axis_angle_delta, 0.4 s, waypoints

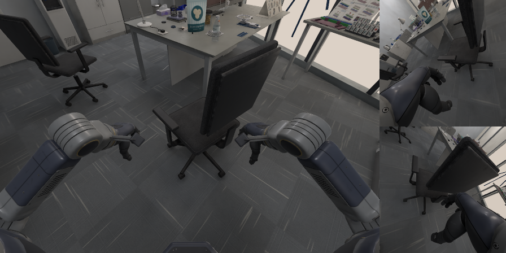R 419 -191 172, 0 0 -100, 100 9 0, 78, tips 15 0 124, 24 93 126, 6 93 125, -10 40 66, -21 39 59. L 419 190 173, 0 0 -100, -100 9 0, 50, tips 15 -14 124, 23 -79 125, 6 -79 125, -10 -40 66, -21 -39 59. Base. Head 0 48. Camera 110 0 624, 67 0 -74, 0 -100 0

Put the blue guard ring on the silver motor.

right position: 0.0 -0.1 0.0; rotation: 0.36 0.49 0.79 0.8; thumb: 0.0 0.0 0.0; index: 0.0 0.0 0.0; middle: 0.0 0.0 0.0; ring: 0.0 0.0 0.0; little: 0.0 0.0 0.0
left position: 0.0 -0.1 0.0; rotation: -0.34 -0.48 -0.81 0.4; thumb: 0.0 0.0 0.0; index: 0.0 0.0 0.0; middle: 0.0 0.0 0.0; ring: 0.0 0.0 0.0; little: 0.0 0.0 0.0
base: 4.8 12.2 -8.2
head: -0.1 0.0
